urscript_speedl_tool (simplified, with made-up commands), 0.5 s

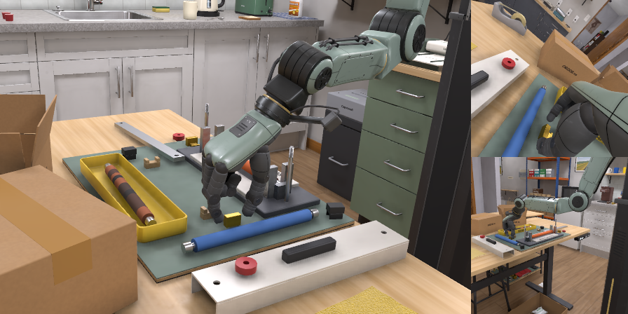R 17 382 748, -2 100 5, -88 0 -48, 21, tips 20 28 149, 20 84 150, 8 52 90, -13 48 80. Base. Camera 421, 2 36 93, 100 -5 0

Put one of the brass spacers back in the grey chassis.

speedl(in_tool([-0.001, 0.000, 0.018, 0.00, 0.00, 0.00]), a=5)
rq_move(237)
set_thumb([0.000, 0.011, 0.000])
set_index([0.002, -0.012, 0.000])
set_middle([0.000, 0.000, 0.000])
set_ring([0.000, 0.000, 0.000])
set_base([0.000, 0.000, 0.000])
